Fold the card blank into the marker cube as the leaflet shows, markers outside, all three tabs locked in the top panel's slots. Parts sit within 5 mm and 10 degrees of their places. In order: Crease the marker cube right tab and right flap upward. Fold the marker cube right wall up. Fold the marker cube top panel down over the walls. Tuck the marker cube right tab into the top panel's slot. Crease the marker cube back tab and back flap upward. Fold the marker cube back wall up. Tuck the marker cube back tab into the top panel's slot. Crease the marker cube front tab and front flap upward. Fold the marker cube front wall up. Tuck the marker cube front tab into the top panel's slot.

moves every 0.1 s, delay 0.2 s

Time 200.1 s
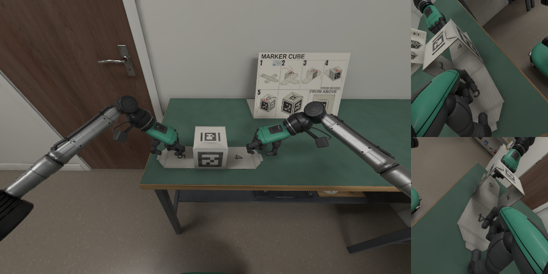C544 R549613340487599500401487501027t516518606i516576608m506543574r490540566l479539560e606572265 L465611339493600500400493501028t516483607i516424608m506456575r490460567l479461560e402574273 E500534

hold
R500507500500500498500 L520505499
R500513500500500497500 L538510499
R500513500 L543512499e521505512
R500509500500500499500 L535510500
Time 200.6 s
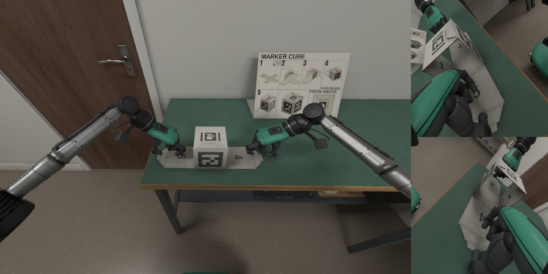C544 R550615340489599500401489502027t516518606i516576608m506543574r490540566l479539560e606573265 L468611339493600500400493501028t516483607i516424608m506456575r490460567l479461560e404575274 E500534

L520506499
R499502499500500499500
L500500500
hold
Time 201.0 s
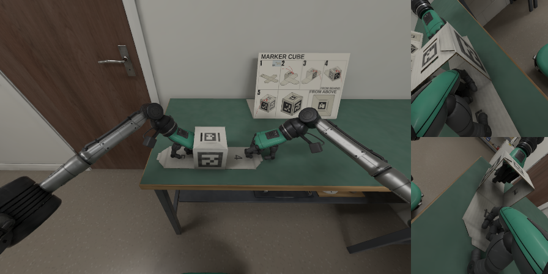C544 R549619340491600500400491502027t516518606i516576608m506543574r490540566l479539560e605574265 L482616339493600500400493501028t516483607i516424608m506456575r490460567l479461560e411577278 E500534

R500502500
hold
R498501500 L498500500
R494501500 L496501500
R491500500 L496501500
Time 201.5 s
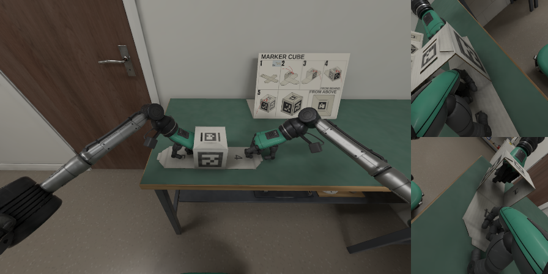C544 R550619340492600500400492502027t516518606i516576608m506543574r490540566l479539560e605574265 L483616339493600500400493501028t516483607i516424608m506456575r490460567l479461560e411577278 E500534

R490500499e499499502 L498501500
R492500499t499499501 L502501500
L505503500
L506507500
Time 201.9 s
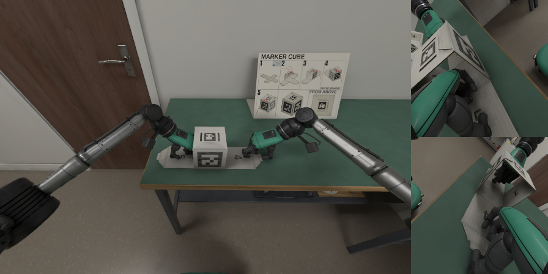C544 R547619340492600500400492502027t516517606i516576608m506543574r490540566l479539560e605574266 L481616339493600500400493501028t516483607i516424608m506456575r490460567l479461560e410577277 E500534

L505513500
R500501501 L503512500
Rt500500499 L501510499
Li499496504
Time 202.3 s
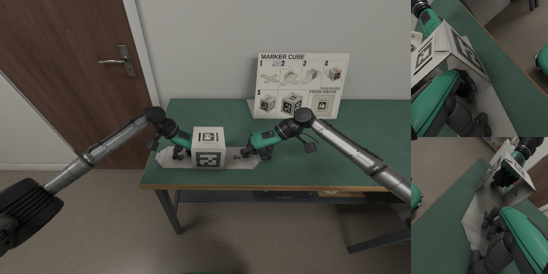C544 R546619340491600500400491502028t516517607i516576608m506543574r490540566l479539560e604574266 L484619339494600500400494501027t516483607i517426605m506456575r490460567l479461560e412578278 E500534

hold
Lt500499500i498495504
R498501500500500498500t500501500 Li498494505
R495502500500500495500 Li498493505
R493501501500500493500 Li498492505
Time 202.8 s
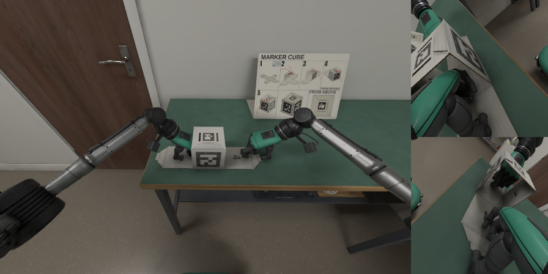C544 R546619340491600500400491502028t516517607i516576608m506543574r490540566l479539560e604574266 L484619339494600501400494501026t516483607i517427605m506456575r490460567l479461560e412578278 E500534

R493500501500500492500 Li498491506
R493499501499500492500t500501500i500499500 Li498489506
R493498500499500492500t500504499i500497500m500500499r500500499l500500499
R493498500500500492500t500508498i500495499m500500497r500500497l500500497 L499510499i497487506
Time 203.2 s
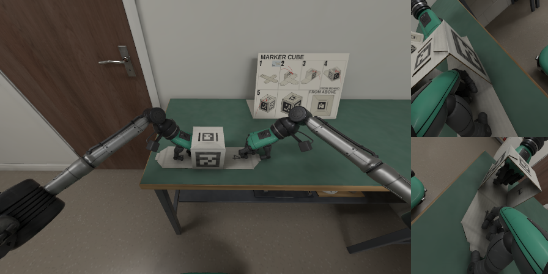C544 R545619340499600500400499502029t516515608i516575607m506543574r490540566l479539560e603573268 L484619339495600501400495501025t516482607i517428605m506456575r490460567l479461560e412578278 E500534

R494498501500499493500i501495499l501500497
R494497501500499495500m500500497r500500497 Li497486506
R493498501500500497500t500503497i499506501m500500502r500500502l500500502 Li497485506
R493499500500500498500t500504497m500500503r500500502l500500502 Li497484506
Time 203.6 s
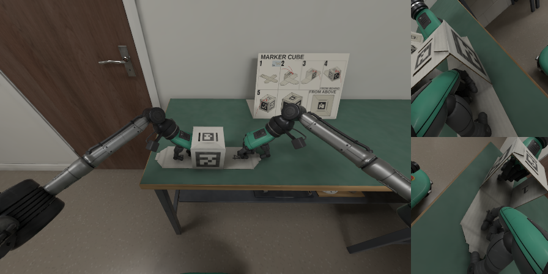C544 R545618340512599500401512502028t516514609i517570606m506543572r490540564l479539557e602571271 L484619339495600501400495501025t516482607i517427606m506456575r490460567l479461560e412578278 E500534

Rt500505496 Li497483506
R496499500t500506496r500500501l500500501
R499497500t500507495 Li497483506
R507498501499500502500t500501499 Li497483506
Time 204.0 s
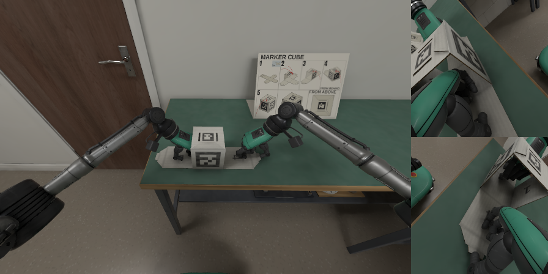C544 R544618340516599500401516502031t516513609i516576607m506543574r490540565l479539559e602571271 L484619339495600501400495501025t516482607i517427606m506456575r490460567l479461560e412578278 E500534

R513501502500500507500t500498501
R513505502500500512500
R507506501500500514500t500498501
R502505501500500511500
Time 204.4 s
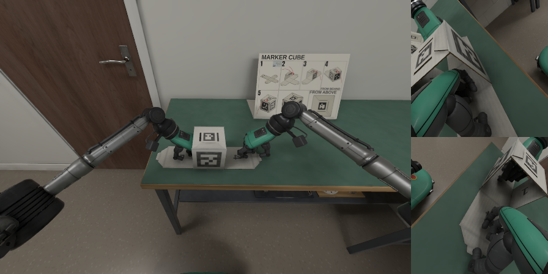C544 R546617340513599500401513501025t516520605i516576607m506543574r490540566l478539559e604571270 L484619339495600501400495501027t516482607i516424606m506456575r490460567l479461560e412578278 E500534

hold
hold
hold
R501501501
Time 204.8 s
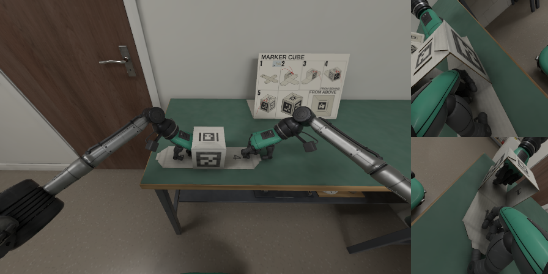C544 R547619340497600501400497501027t516518607i516576607m506543574r490540566l479539559e605573267 L484619339495600501400495501026t516482607i516425606m506456575r490460567l479461560e412578278 E500534

hold
R501503502 Li497484505
hold
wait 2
R499502501i500501501 Li497483505
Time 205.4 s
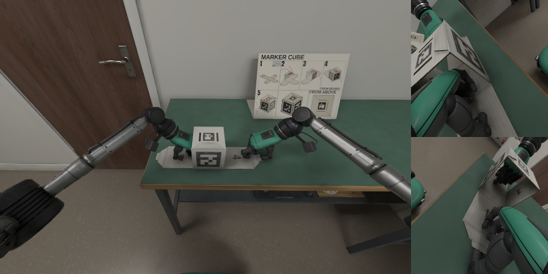C544 R547619340497600500400497501027t516517607i516576607m506543574r490540566l479539559e605573267 L484619339495600501400495501026t516482607i516425606m506456575r490460567l479461560e412578278 E500534

R497503502
R494503502499500499500
R493502501499500498500
R493502501500500496500
R493501501500500494500
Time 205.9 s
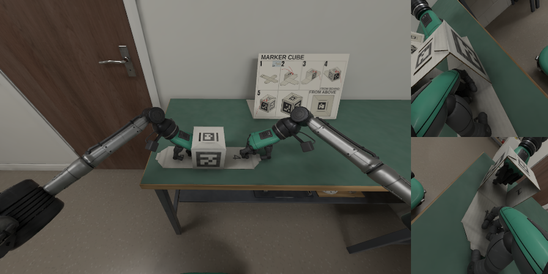C544 R546619341498600500400498502028t516516607i517575607m506543574r490540566l479539559e604573268 L484619340495600501400495501026t516482607i516425606m506456575r490460567l479461560e412578278 E500534

R493500501500500492500i499503502
R493499501499500492500t500503498i499504502
R494499501499500493500t500504497
R494500501500499494500t500505497i499504502
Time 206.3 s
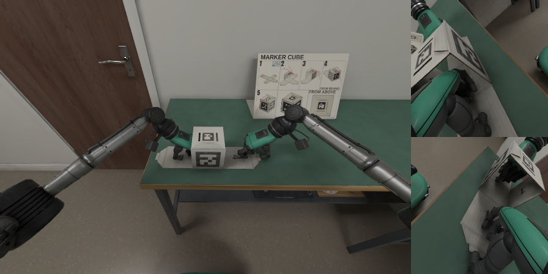C544 R545618341507600500400507502030t516514608i516575607m506543574r490540566l479539559e603572269 L484619340495600501400495501026t516482607i516425606m506456575r490460567l479461560e412578278 E500534

R494501501500499495500t499505497
R495501501500500497500
hold
hold
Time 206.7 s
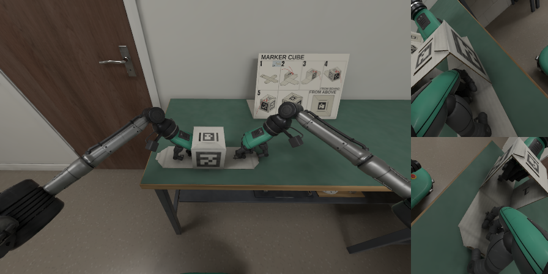C544 R544618341514599500401514501027t517518606i516577608m506543574r490540566l479539559e601571272 L484619340495600501400495501027t516482607i516424606m506456575r490460567l479461560e412578278 E500534

R503501501t499500499
R507499501t499499500
R511501501500500504500i500501500
R513504501500500509500t500498500e509499491
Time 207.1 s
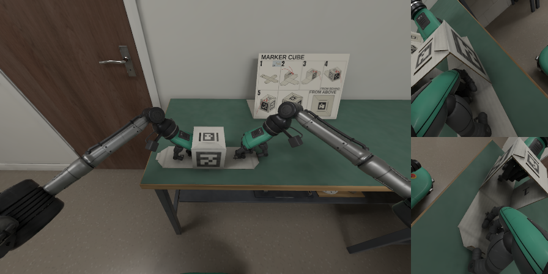C544 R544617340515599500401515502026t516520605i516578609m506543574r490540566l479539559e602571272 L484619339495600501400495501027t516482607i516424606m506456575r490460567l479461560e412578278 E500534

R510506501500500512500i501498499 Li497485506
R505506502500500513500t501498501
R501505501500500509500i500498499
hold
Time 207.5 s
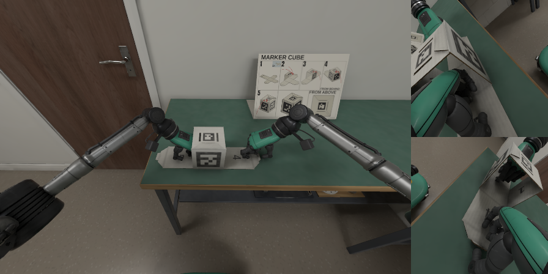C544 R548618340502600501400502502027t515519606i516578608m506543574r490540566l479539559e605571268 L484619340495600501400495501027t516482607i516424606m506456575r490460567l479461560e412578278 E500534

Li497485506
Ri500499500
hold
R500501502499500497500 Li497486505
R498501502499500495500
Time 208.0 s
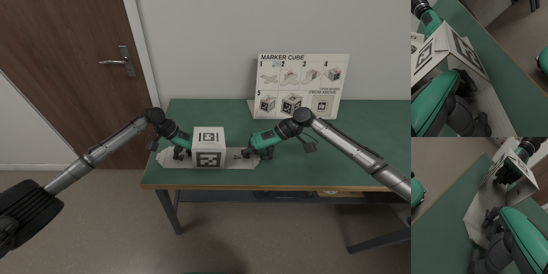C544 R547619340496600501400496502028t516517607i516577607m506543574r490540566l479539559e605573267 L484619340495600501400495501027t516482607i516424607m506456575r490460567l479461560e412578278 E500534

R497501501
R496501501
R496501501500500499500
R497501501500500498500
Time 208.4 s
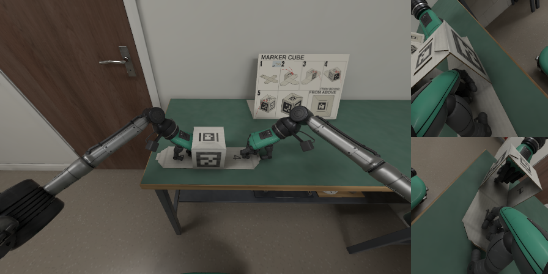C544 R547619340501600500400501502027t516517607i516575607m506543574r490540566l479539559e604572268 L484619340495600501400495501027t516482607i516424606m506456575r490460567l479461560e412578278 E500534

R498501502500500497500i500501501
R498501502500500496500i500502501
R497500501500500496500
R497500501499500495500t500501499i499503501
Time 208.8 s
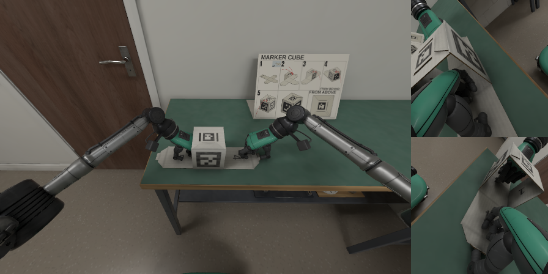C544 R545619340504600500400504502027t516517607i516575607m506543574r490540566l479539559e604572269 L484619340495600501400495501027t516482607i516424606m506456575r490460567l479461560e412578278 E500534

R496500502499500496500
R495501502
R494501501500500501500
R494502501500500503500t499500500
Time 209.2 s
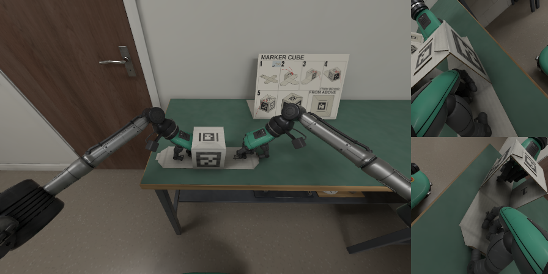C544 R544618341510600500401510502027t517517606i516576607m506543574r490540566l479539559e603571271 L484619340495600501400495501027t516482607i516424606m506456575r490460567l479461560e412578278 E500534

R494502501500500506500
R494502501500500509500
R495502502500500512500
R498502502500500513500i500499500
